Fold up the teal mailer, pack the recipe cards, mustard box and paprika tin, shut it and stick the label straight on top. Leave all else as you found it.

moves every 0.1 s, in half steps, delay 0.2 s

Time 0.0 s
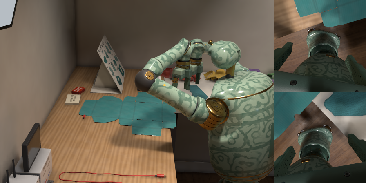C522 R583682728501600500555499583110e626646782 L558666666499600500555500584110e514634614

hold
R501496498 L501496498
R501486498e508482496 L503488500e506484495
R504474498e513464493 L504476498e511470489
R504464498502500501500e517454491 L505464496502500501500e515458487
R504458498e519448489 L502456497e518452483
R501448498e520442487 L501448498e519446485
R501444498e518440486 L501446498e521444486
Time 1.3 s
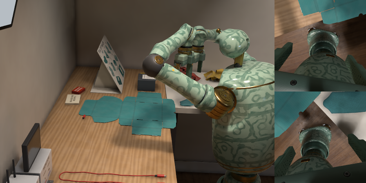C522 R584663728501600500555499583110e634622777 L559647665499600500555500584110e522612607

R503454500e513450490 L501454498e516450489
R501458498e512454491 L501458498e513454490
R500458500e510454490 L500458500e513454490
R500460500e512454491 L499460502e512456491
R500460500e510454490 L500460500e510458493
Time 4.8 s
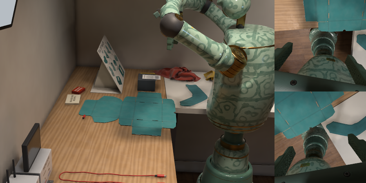C522 R554629744501600500533499595110e600583798 L545613677499600499532501595110e536574607

hold
hold
hold
R450524479479518517500 L479526537522478494500
R399546460457538533500 L458552571545456487500
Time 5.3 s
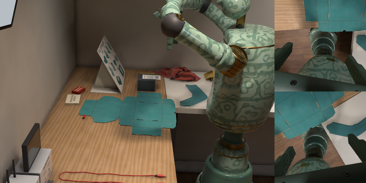C522 R554628743500600501532499595110e600583798 L546613677499600499532501595110e536574607

R377552453443550534500 L446564587556444480500
R379540457437554532496 L448556587555442474500
R392526463432556529500 L459546579556438467500
R402516470428556525496 L462536572556436460500
R409508480423554521500 L461530563555436454500
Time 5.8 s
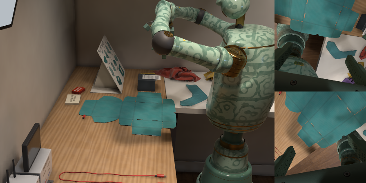C522 R528638734470589466558545568106e596607802 L535625695507592539489462592110e527599604

R411504494418554518500 L457526555555436449500
R423500511419552513500 L456520544554440443500
R435496526416550511496 L456516531553442438500
R449492539413544511500 L452512516553444435500
R462494552413540511500 L452512503553448435497
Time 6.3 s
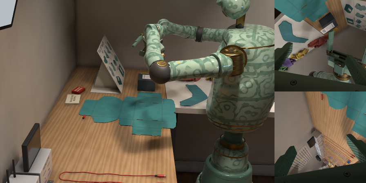C522 R506640732435548440564576491100e601634803 L524632710507558581426449543110e529627597

R477498566416536511500 L452512491554452433500
R489496573416532514496 L454510477554456433500
R500484576413526514500 L455512463555460432500
R505474572413520508500 L459514451556464434500
R500480563407512489500 L464516439559468437500
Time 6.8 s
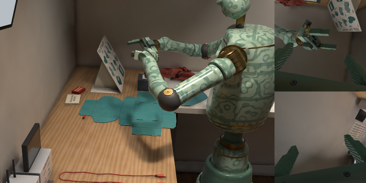C522 R499638747414495449544546423096e614658797 L511635709490515598400498490107e542651589

R492492547404504471496 L468512433559472440500
R485504539401500461500 L464494442559480430500
R485514539403500458500 L462476458559488424500e518506486
R487520533417500464500 L468482476547494430500e474448468
R490520523434500472500 L474500485532498439500e467436467
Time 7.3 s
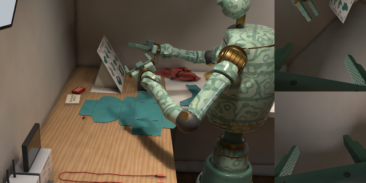C522 R497636760407478469537463415092e616655800 L502635694465479591424563486107e557664583

R493520515446500476500 L479508489523502444500
R492520517440500474496 L480512490526504437500
R486530522420502466500 L477520490534504420500
R474540523407504461500 L475528490539504407500
R463548522402508460500 L476534492541502401500
